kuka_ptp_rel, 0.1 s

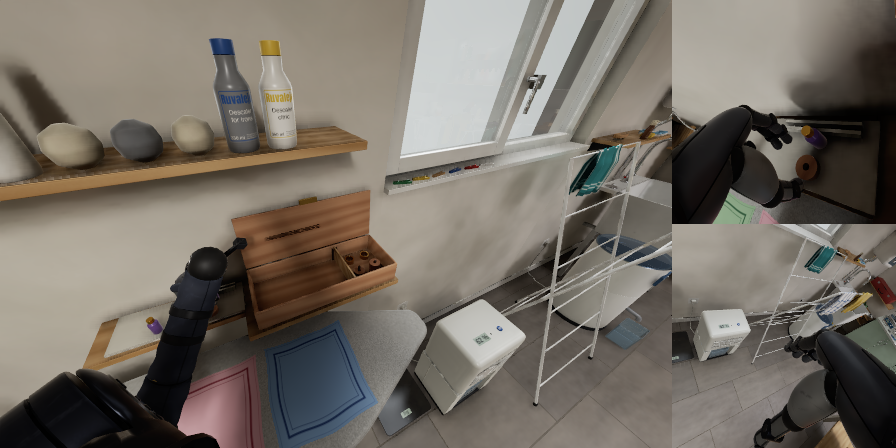R joints 43 89 19 99 93 -114 10, 335 -511 1441, 0 0 -100, 100 0 0, 96, tips 15 -12 123, 21 106 124, 4 106 125, -13 107 122, -28 104 102. L joints -1 25 29 124 -14 -115 54, 335 540 1060, 0 6 -100, -1 -100 -6, 45, tips 15 -17 125, 24 -76 126, 7 -77 126, -10 -40 66, -21 -39 59. Torso joints 851. Base. Head 26 34. Camera 130 38 1580, 74 36 -56, 44 -90 0

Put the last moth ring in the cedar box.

R: PTP_REL {A1 0.00, A2 -0.05, A3 0.01, A4 -0.05, A5 -0.06, A6 -0.02, A7 -0.06}
L: PTP_REL {A1 -0.51, A2 -0.75, A3 0.33, A4 -0.50, A5 0.00, A6 1.20, A7 0.55}
L: GRIP(44.5)
